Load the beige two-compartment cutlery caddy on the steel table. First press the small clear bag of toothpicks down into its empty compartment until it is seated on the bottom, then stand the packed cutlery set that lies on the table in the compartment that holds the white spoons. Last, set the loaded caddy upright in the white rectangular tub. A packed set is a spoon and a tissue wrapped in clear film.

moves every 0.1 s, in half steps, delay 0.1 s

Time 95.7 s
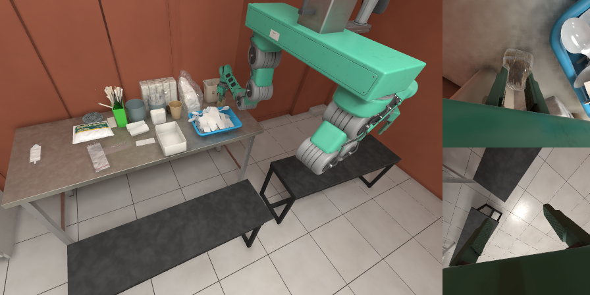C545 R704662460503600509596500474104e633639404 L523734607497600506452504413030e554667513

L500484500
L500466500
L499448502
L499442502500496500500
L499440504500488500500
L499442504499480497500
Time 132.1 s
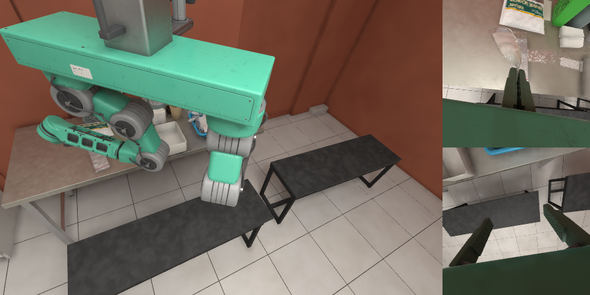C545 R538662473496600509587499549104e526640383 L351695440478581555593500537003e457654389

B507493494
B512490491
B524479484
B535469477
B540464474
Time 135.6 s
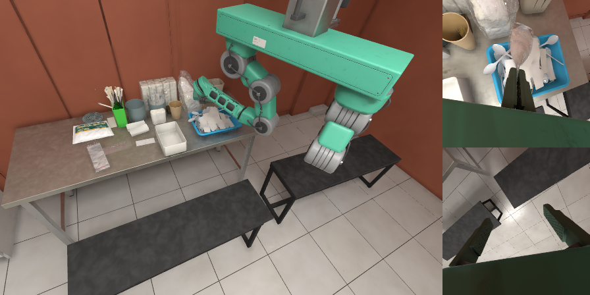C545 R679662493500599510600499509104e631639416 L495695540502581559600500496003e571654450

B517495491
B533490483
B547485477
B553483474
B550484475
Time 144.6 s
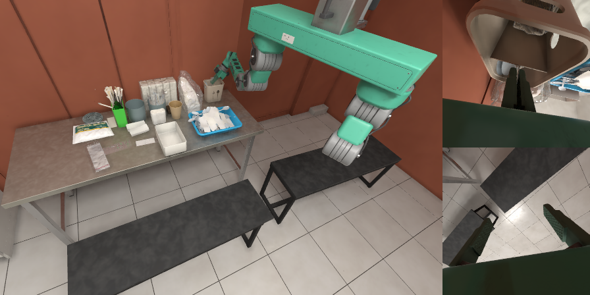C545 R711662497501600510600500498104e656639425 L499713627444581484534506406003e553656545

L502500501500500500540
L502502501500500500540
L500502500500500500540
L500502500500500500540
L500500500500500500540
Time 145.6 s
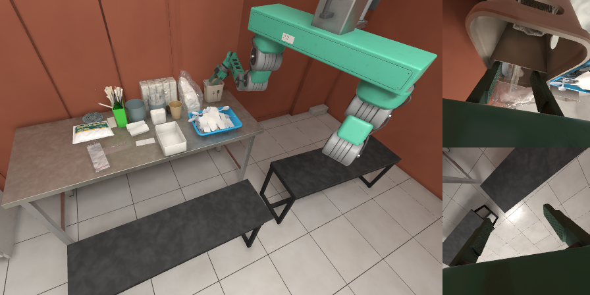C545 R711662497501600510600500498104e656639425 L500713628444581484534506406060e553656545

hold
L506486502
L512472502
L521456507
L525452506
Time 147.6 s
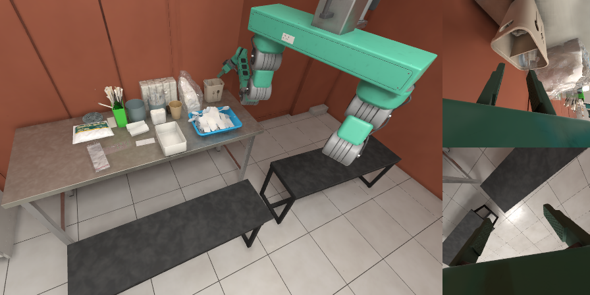C545 R711662497501600510600500498104e656639425 L515695631447580528452499412043e559666522

L518508502497542501496
L519510500498542499500
L519510500497540501500
L521510501496540501500
L521510501496540501497
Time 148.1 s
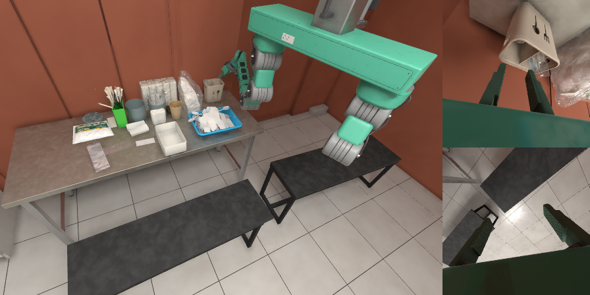C545 R711662497501600510600500498104e656639425 L520697631459581542425496434039e560669513

L519508500497540501500
L518508497497538501500
L516510497497532501500
L513506500498524499500
L508504501498514499500
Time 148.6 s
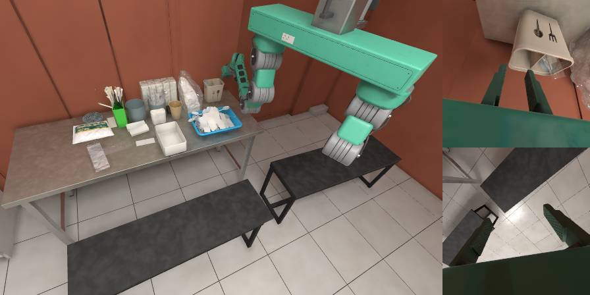C545 R711662497501600510600500498104e656639425 L524700630472582550409494459036e560670508

hold
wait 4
L498500499
hold
hold
hold
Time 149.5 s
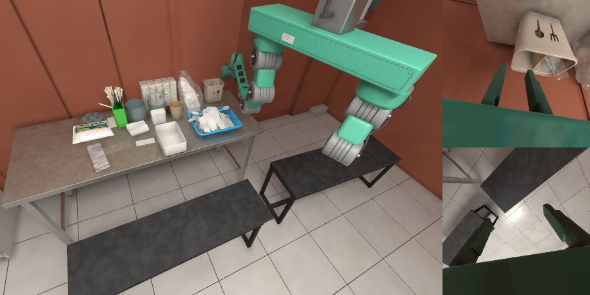C545 R711662497501600510600500498104e656639425 L524700630473582551408494461036e560670508

L501510504
L499518508
L498528512500498500500
L497532516
L496538520
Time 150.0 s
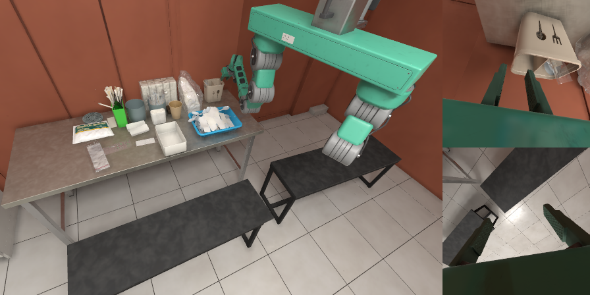C545 R711662497501600510600500498104e656639425 L524704633473582550409494460036e560670510

L492542523
L491536522502500501500
L490532518
L491522514
L494520511
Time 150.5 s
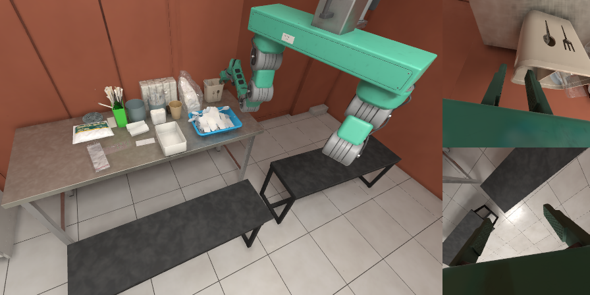C545 R711662497501600510600500498104e656639425 L522713637472582551409494460036e559671513

L497510508
hold
hold
L500500500500500500464
hold
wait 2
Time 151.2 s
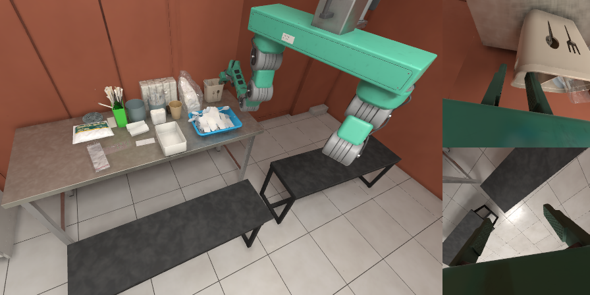C545 R711662497501600510600500498104e656639425 L522714638472582551409494460036e559670514

hold
hold
hold
hold
hold
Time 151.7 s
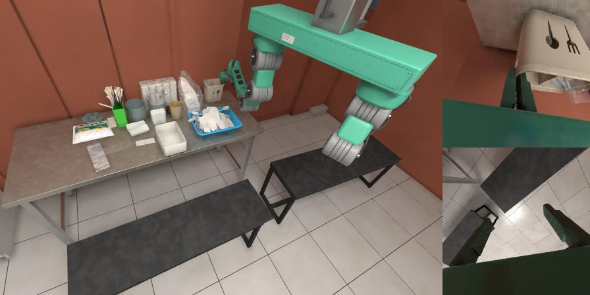C545 R711662497501600510600500498104e656639425 L522714638472582551409494460003e559670514

hold
hold
hold
L501488498
L502476494
L506456489500498500500
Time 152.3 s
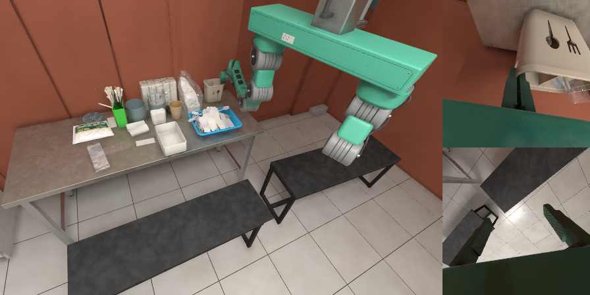C545 R711662497501600510600500498104e656639425 L522712638473582551409494460003e559670514

L508448484
L513438473500494500500
L518436458499492502500
L527432444499488502500
L530434434500486500500
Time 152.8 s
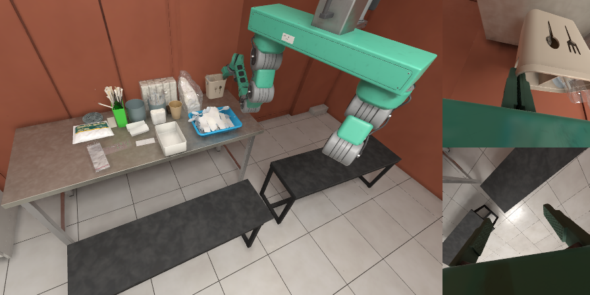C545 R711662497501600510600500498104e656639425 L526698630470582549411494455003e560670508

L532436430500482500500
L529442432500478500500
L527454439499472502500
L522468448499468502500
L516482457499466502500
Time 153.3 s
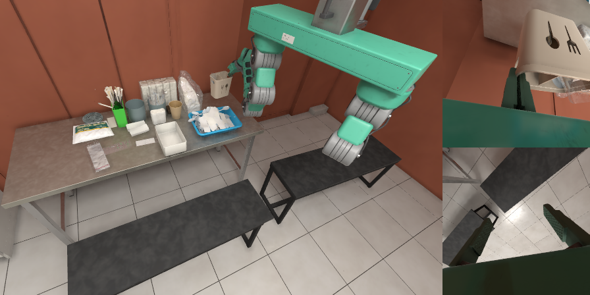C545 R711662497501600510600500498104e656639425 L533685614460581542422494438003e562669499

L513492460500464500500
L513494462500462500500
L513496460498460499500
L515494461497460501500
L515494461499460502500
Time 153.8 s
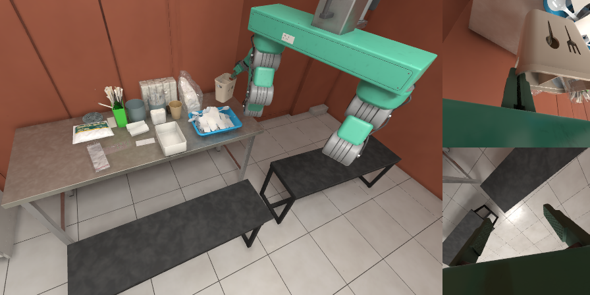C545 R711662497501600510600500498104e656639425 L536684604449582527446494416003e563667499

L515494461499462502500
L515496461498462499500
L515494461498462499500
L515494463498464499500
L513496468499470502500
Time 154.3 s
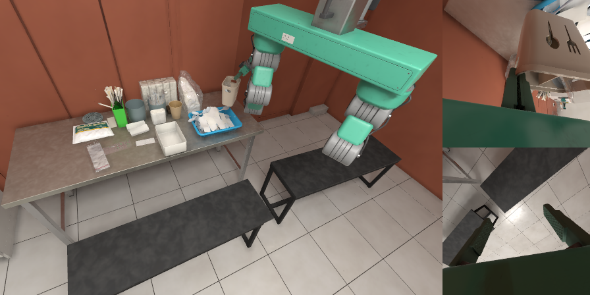C545 R711662497501600510600500498104e656639425 L540682594443582510475494403003e563664501

L509498478499478502500
L504498487
L502498494498494499500
hold
hold
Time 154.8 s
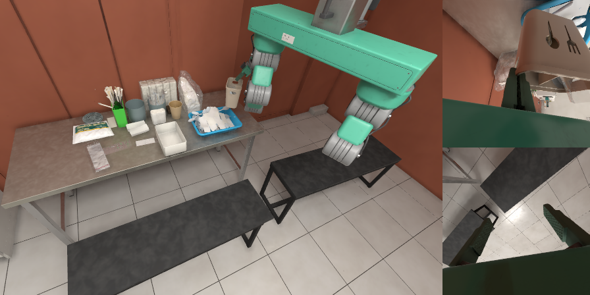C545 R711662497501600510600500498104e656639425 L541682591442582503486494401003e564663501

L499500502
B498501504
B492502517
B485504532
B482505538
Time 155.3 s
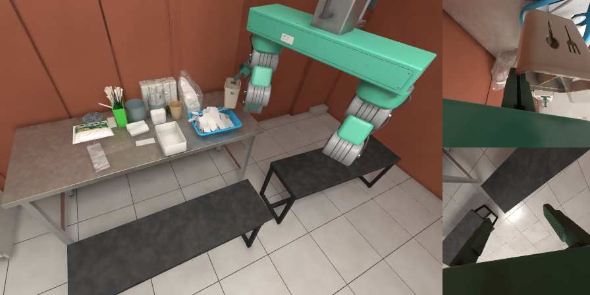C545 R707662500500600510600500503104e654639426 L533682587442582501490494401003e559663498

B486504531
B492502517
B493503516
B488505527
B483506537
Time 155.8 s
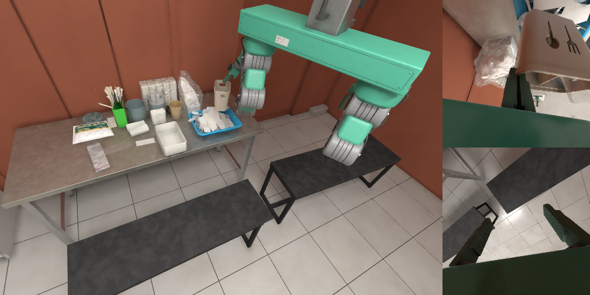C545 R696662507499600510599499512104e650639428 L515682578443582495500494400003e549663491

B484506534
B491504520
B494503515
B491505524
B485507536
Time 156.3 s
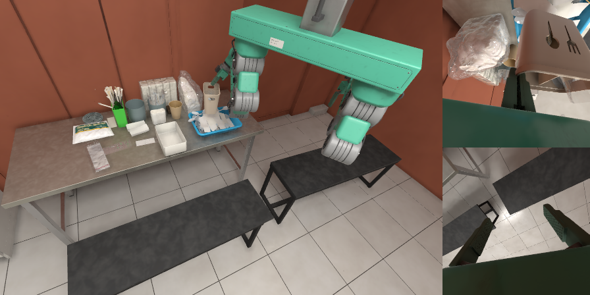C545 R684662513499600510598499521104e646639430 L498682567443582490509494401003e539663484

B484508537
B489505524
B494503514
B492505520
B487509533
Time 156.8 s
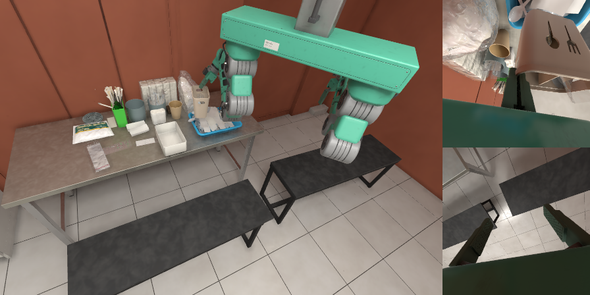C545 R672662519498600510595499531104e642639433 L481682554445582485518494402003e530663476

B485510539
B488507529
B494504516
B494505517
B490508529
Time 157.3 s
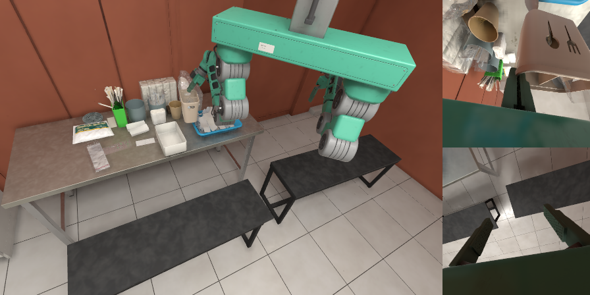C545 R658662524497600509592499540104e637639435 L465682541446582480528494404003e521663468

B486511538
B488510534
B493506519
B495505515
B492508525
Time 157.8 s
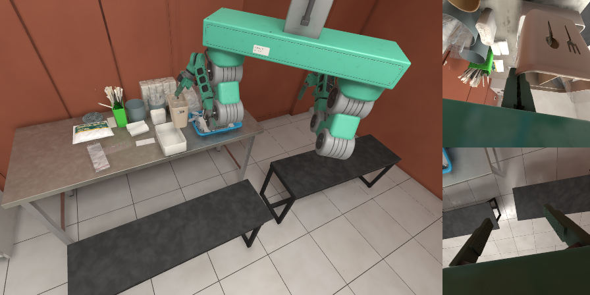C545 R643662528496600509588499548104e631639438 L449682526449582474537494407003e512663459

B487512536
B487512536
B492507521
hold
hold
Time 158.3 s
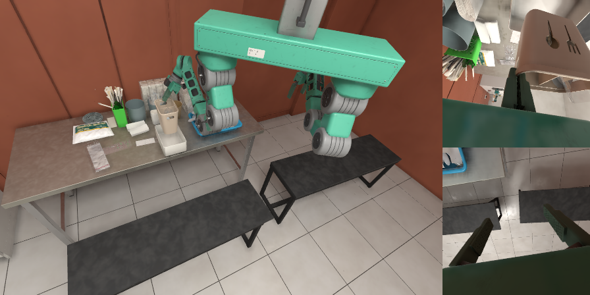C545 R629662531495600508583500556104e625639440 L435682511451582470545494411003e505663450

hold
hold
hold
hold
hold
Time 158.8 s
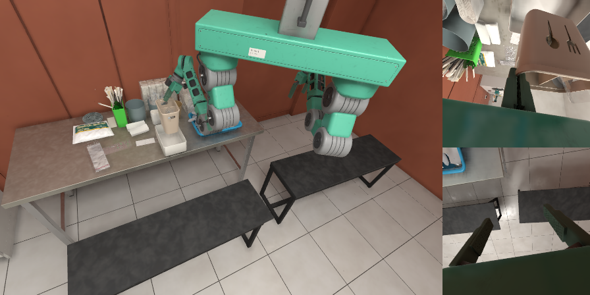C545 R629662531495600508583500556104e625639440 L436682512451582470545494411003e505663451

hold
hold
L498512499
L497526497
L497544495
